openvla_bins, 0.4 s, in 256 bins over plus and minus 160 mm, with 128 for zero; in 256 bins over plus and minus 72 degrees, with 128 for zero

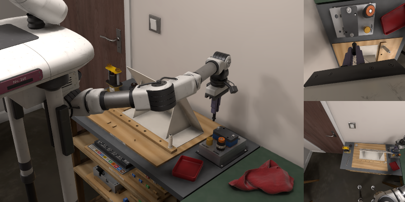R 266 36 1616, -2 87 50, -65 37 -66, 11. Base. Camera 1018, 0 -87 -50

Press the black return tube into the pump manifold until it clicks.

175 151 155 128 127 127 0 128 128 128
